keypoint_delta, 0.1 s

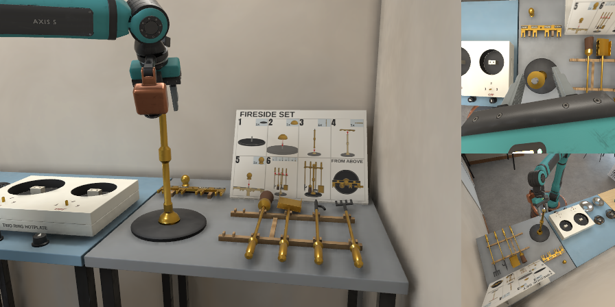R -171 104 978, 3 87 49, 100 -5 3, 52. Base. Camera 425, 0 23 97, 100 2 0

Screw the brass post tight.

R517483520473516425454516492 B500500500
